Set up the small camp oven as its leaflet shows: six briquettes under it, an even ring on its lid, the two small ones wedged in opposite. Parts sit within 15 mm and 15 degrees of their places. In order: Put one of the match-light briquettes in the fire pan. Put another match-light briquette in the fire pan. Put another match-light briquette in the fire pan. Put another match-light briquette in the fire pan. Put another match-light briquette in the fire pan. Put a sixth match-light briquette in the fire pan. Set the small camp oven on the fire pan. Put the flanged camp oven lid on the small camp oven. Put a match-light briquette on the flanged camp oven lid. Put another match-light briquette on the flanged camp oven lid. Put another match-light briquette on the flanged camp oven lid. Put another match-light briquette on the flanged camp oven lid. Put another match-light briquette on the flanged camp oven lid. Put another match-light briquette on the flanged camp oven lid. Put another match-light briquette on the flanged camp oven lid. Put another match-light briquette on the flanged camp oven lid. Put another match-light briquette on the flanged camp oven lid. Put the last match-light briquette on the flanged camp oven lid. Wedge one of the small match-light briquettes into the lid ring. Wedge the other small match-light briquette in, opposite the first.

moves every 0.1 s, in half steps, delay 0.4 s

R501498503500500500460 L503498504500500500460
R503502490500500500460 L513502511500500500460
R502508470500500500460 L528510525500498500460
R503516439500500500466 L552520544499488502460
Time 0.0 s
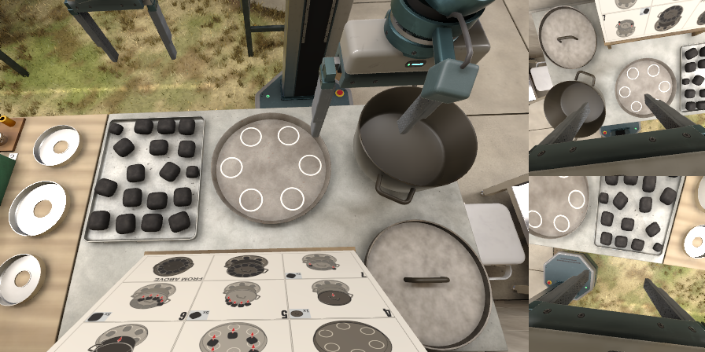C570 R424612365500600500400500497128e394507436 L533589301500600500400500497128e610534337

R505522409e485542403 L575530561500478504460
R506528389e487552386 L591536574502466505474
R506532378e498546377 L598540582501454507500
R505534373497498501500 L602544588503446508500
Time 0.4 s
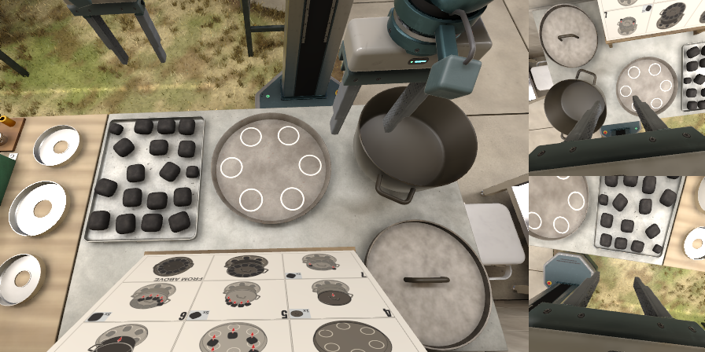C570 R424612362500600500400500497064e393508434 L536590303500600500400500496059e612534337

R504536366 L607546595503438508500
R505538355 L613548600505434509500
R505540349498498499500 L619550603506430510500e643528562
R505542344 L620552604508428511500e643530573
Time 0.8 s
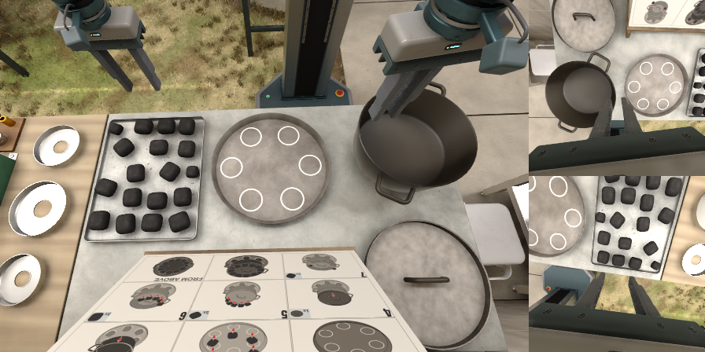C570 R424617344500600501400500497055e392514417 L549596314497600499403497477022e630537339

R506544343496496500500 L620552604509428509500e640530582
R506550347 L620552606511430510500e641538594
R507564359 L618552605509436509500e630538602
R506576376496498500500 L616550600508446506500
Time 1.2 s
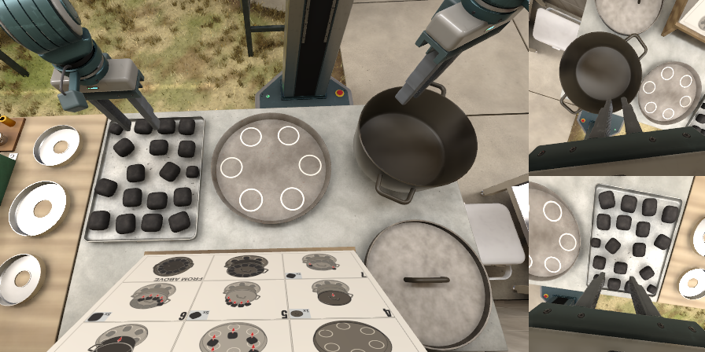C570 R424624321500600502400500496055e398516395 L567604329492600498417493444022e652540346

R505578409 L597542584506462505500
R503570444 L575532566
R503548472 L546518543504490502500
hold
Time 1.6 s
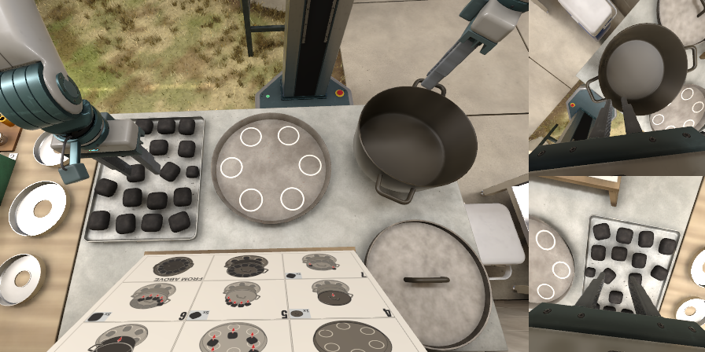C570 R425633298500600501400500495055e409523373 L586612345487599498444491417022e675545361

hold
hold
hold
hold
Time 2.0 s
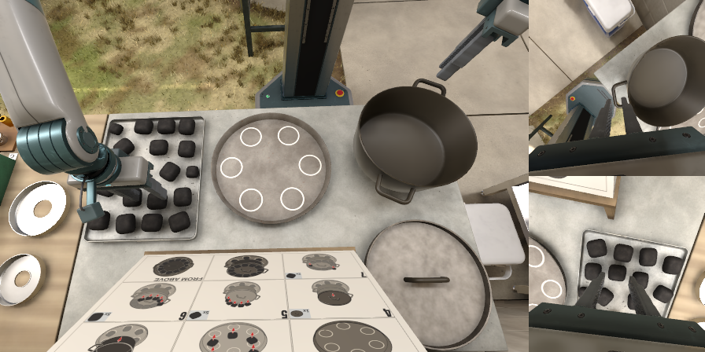C570 R426643288500600501400500495055e415533362 L598617354485599499455492411022e689551375

hold
R499498502
L501498503
hold
L500498504
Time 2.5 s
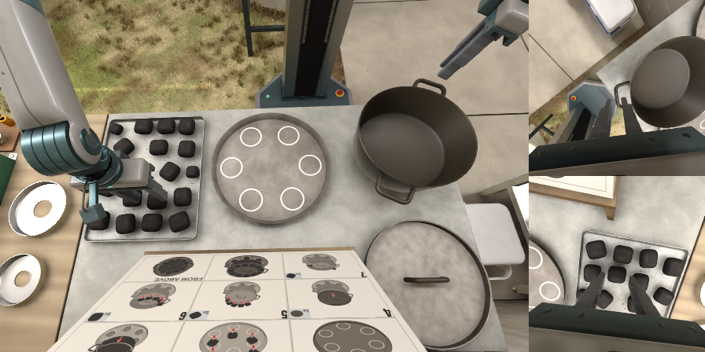C570 R426644288500600500400500494055e415533361 L598618355486599499456493411022e690551376

hold
L501498503
hold
hold
R501516503
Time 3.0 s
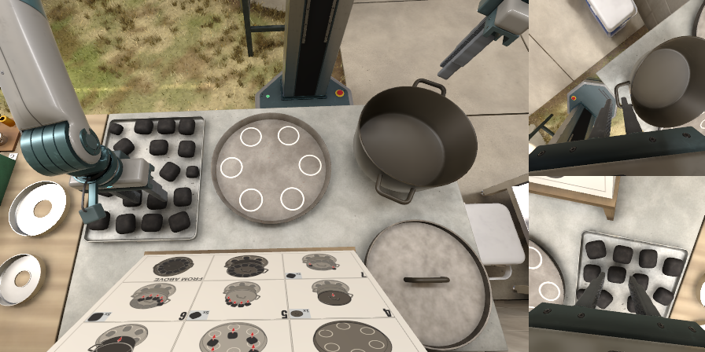C570 R426644288500600500400500494055e415533361 L598618355486599499456493411022e690551376

R504534502500498500500
R504542502
R502538501
R501524503
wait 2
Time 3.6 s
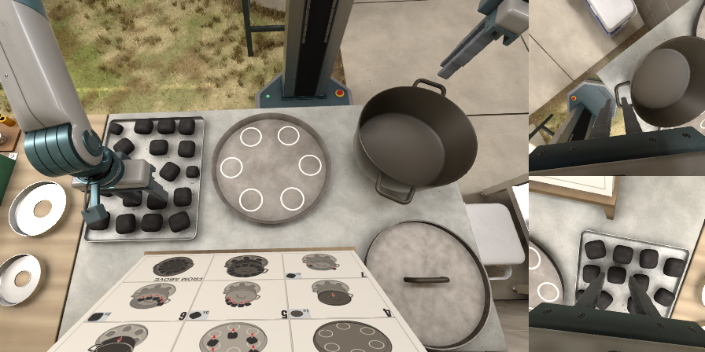C570 R426646288500600500400500494055e415535361 L598618355486599499456493411022e690551376

hold
hold
hold
hold
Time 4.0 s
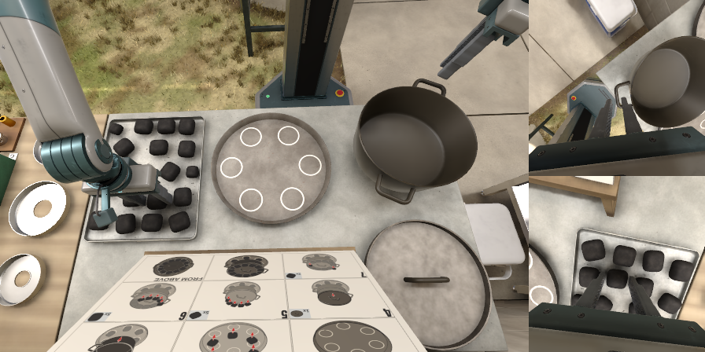C570 R426652288500600500400500494055e415538359 L598618355486599499456493411022e690551376

R501496503
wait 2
R501496503500500500460
R501496503500500500460
R501496503500500500460
R501498503500500500490
R501486503500500500490
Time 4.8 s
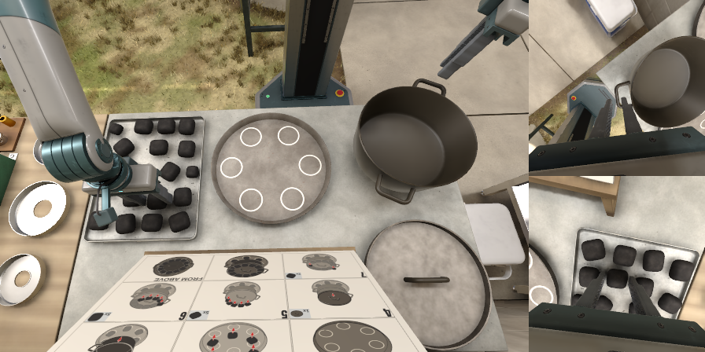C570 R426652288500600500400500494055e415538359 L598618355486599499456493411022e690551376

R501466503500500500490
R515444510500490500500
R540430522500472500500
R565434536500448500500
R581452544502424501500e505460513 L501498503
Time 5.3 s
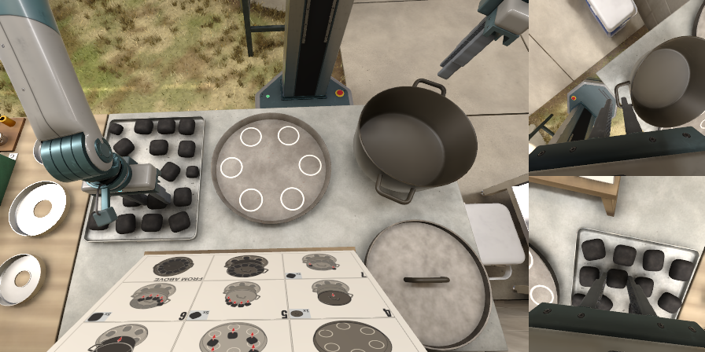C570 R426651288500600500400500494046e415537359 L598618355486599499456493411022e690551376

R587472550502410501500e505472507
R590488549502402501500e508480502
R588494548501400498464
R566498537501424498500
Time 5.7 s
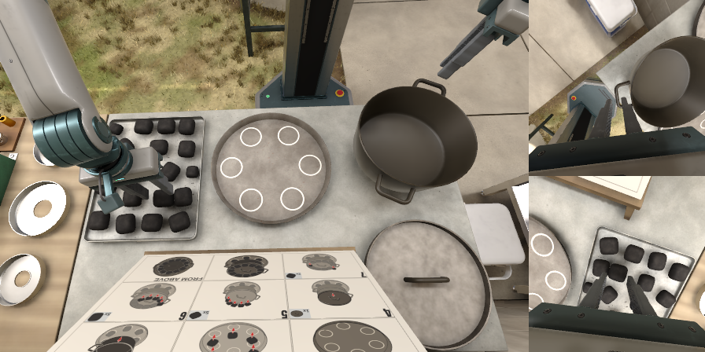C570 R432641291500600500403500476047e414531363 L598618355486599499456493411022e690551376

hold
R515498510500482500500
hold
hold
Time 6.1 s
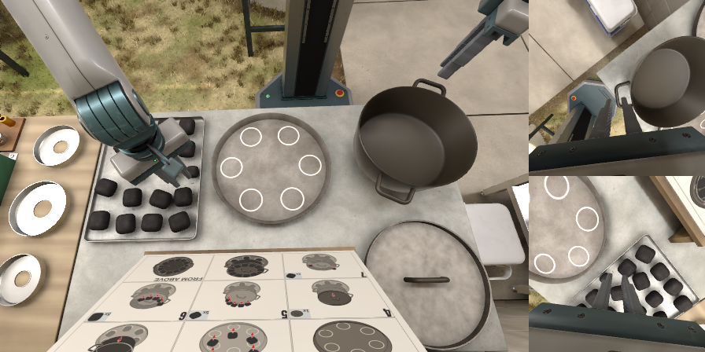C570 R446639298500600500429500430006e415526364 L598618355486599499456493411022e690551376

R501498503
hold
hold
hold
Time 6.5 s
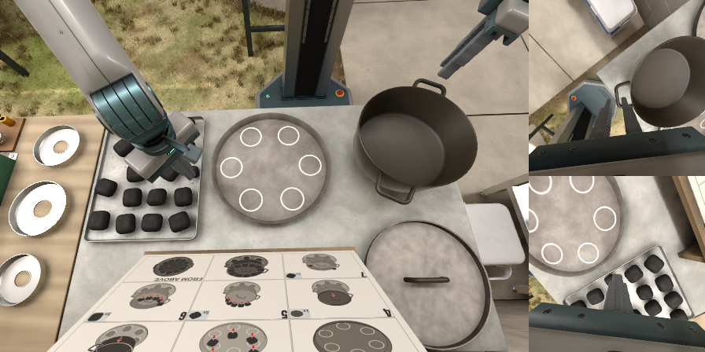C570 R449639300500600500438500421000e415526364 L598618355486599499456493411022e690551376

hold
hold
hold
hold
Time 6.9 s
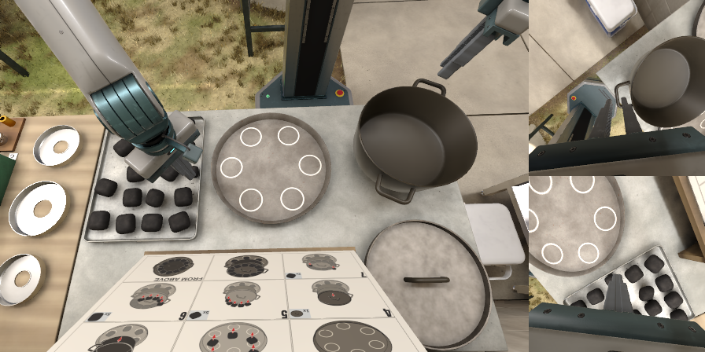C570 R449639300500600500438500421000e415526364 L598618355486599499456493411022e690551376

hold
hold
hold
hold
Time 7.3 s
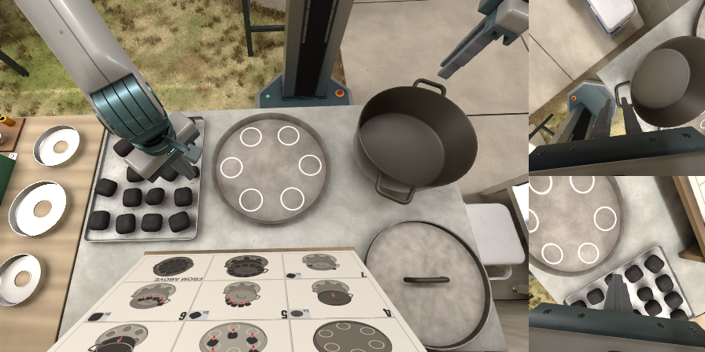C570 R449639300500600500438500421000e415526364 L598618355486599499456493411022e690551376

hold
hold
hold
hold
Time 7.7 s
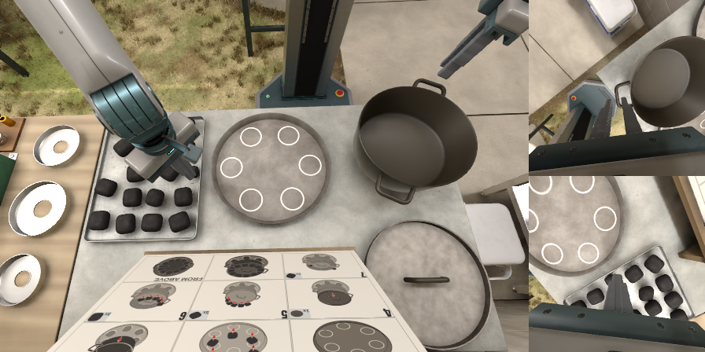C570 R449639300500600500438500421000e415526364 L598618355486599499456493411022e690551376

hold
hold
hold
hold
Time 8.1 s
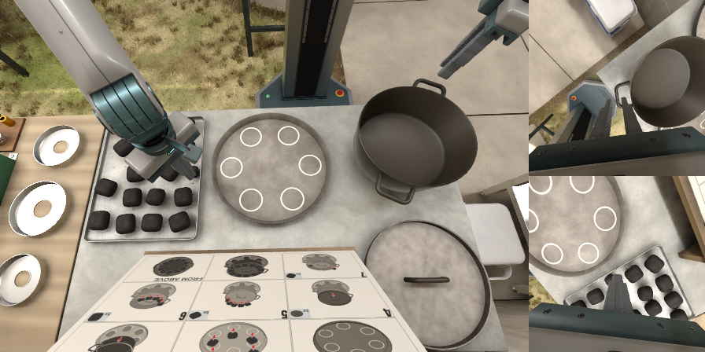C570 R449639300500600500438500421000e415526364 L598618355486599499456493411022e690551376

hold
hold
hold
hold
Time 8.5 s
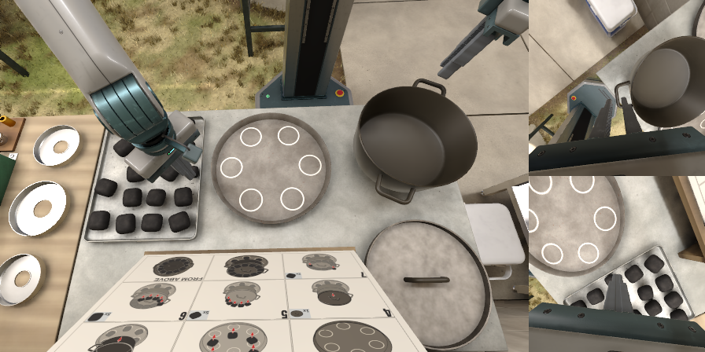C570 R449639300500600500438500421000e415526364 L598618355486599499456493411022e690551376

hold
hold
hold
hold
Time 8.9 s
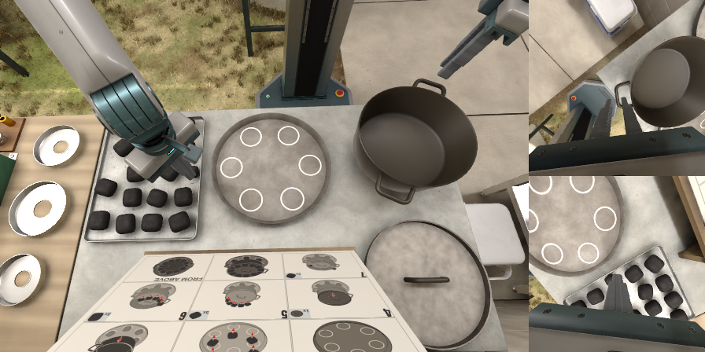C570 R449639300500600500438500421000e415526364 L598618355486599499456493411022e690551376

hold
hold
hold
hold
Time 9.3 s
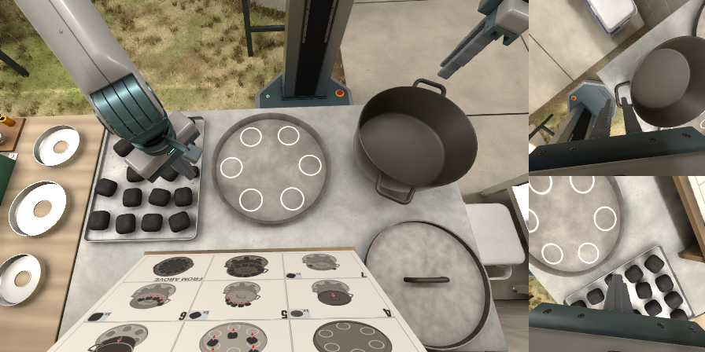C570 R449639300500600500438500421000e415526364 L598618355486599499456493411022e690551376

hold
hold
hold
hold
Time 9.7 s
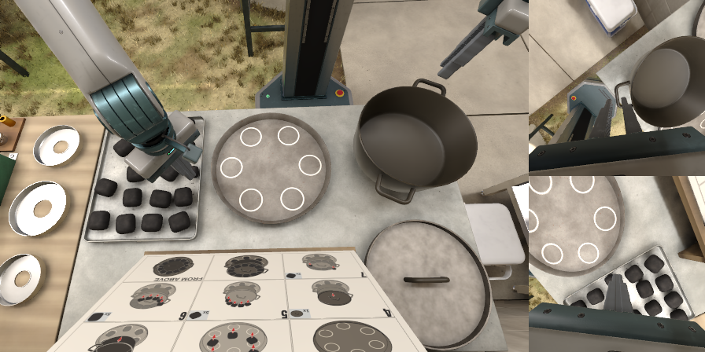C570 R449639300500600500438500421000e415526364 L598618355486599499456493411022e690551376

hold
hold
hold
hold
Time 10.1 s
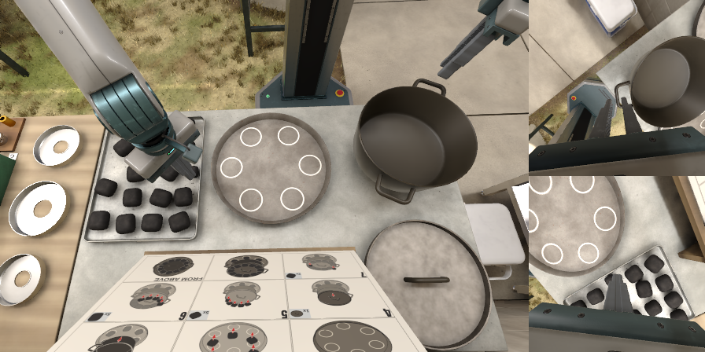C570 R449639300500600500438500421000e415526364 L598618355486599499456493411022e690551376

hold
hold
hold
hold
